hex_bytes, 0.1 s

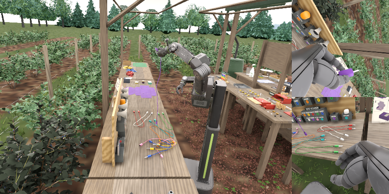R 446 715 2107, 16 66 -74, -98 17 -6, 21, tips 12 23 105, 18 56 105, 3 57 105, -10 57 102, -23 58 92. L 106 186 1638, -35 -11 93, 64 -75 15, 3, tips 13 -28 104, 13 -48 105, 5 -38 52, -8 -37 47, -18 -35 43. Base. Camera 1739, 2 35 94, 100 -5 0

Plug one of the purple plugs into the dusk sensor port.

7FD8027FC800800800BCA800800800800800800800800800800800800800800800800800800800800800FFF7F27FF7FF800800800800800800800800800800800800800800800
